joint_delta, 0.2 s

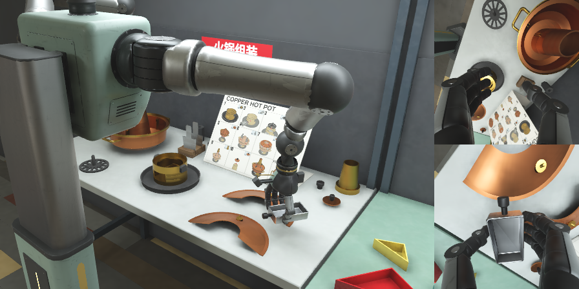R joints 87 73 -121 113 -54 -12 71, 399 -379 85, 6 7 -100, 58 81 9, 53, tips 0 -36 144, 23 34 146, 0 35 147, -23 35 146. L joints 129 59 -126 118 -79 16 -7, 458 332 325, 1 -1 -100, 88 48 1, 56, tips 0 38 145, 23 -35 146, 0 -36 147, -23 -36 147. Torso joints 847. Base. Camera -510 -858 748, 72 57 -40, 63 -78 1

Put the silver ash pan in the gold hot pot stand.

R500499501501499499502485t500528491i500484497m500484497r500484497 L501501500501500500500499t500499500i500500500m500500500r500500500 B499501500
